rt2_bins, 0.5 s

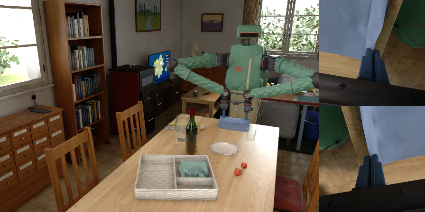R 458 -92 47, -1 0 -100, 100 5 -1, 2. L 449 94 46, -1 0 -100, -100 -5 1, 2. Base. Camera 2655 320 811, -87 -40 -30, -42 91 0

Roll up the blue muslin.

0 134 128 123 124 194 128 246 134 129 122 125 194 127 245 128 128 128
